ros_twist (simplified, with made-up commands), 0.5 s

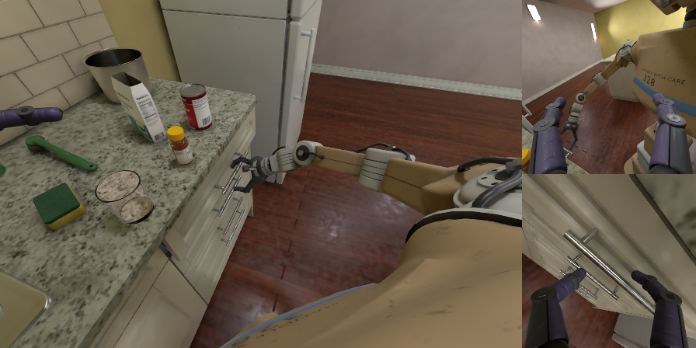R 572 -255 927, 62 50 -60, 78 -33 53, 68, tips 0 -43 146, 0 42 147. L 336 74 1370, -41 -90 -15, -89 43 -13, 126, tips 0 75 146, 0 -74 147. Camera 83 -44 1517, 56 -37 -74, -55 -83 0

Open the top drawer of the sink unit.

right_twist: {linear: {x: 0.022, y: 0.016, z: -0.041}, angular: {x: 0.00, y: 0.00, z: 0.00}}
right_gripper: {position: 0.068}
right_thumb: {thumb_x: 0.000, thumb_y: 0.000, thumb_z: 0.000}
right_index: {index_x: 0.000, index_y: 0.000, index_z: 0.000}
left_twist: {linear: {x: 0.000, y: 0.001, z: 0.000}, angular: {x: 0.00, y: 0.00, z: 0.00}}
left_gripper: {position: 0.126}
left_thumb: {thumb_x: 0.000, thumb_y: 0.000, thumb_z: 0.000}
left_index: {index_x: 0.000, index_y: 0.000, index_z: 0.000}
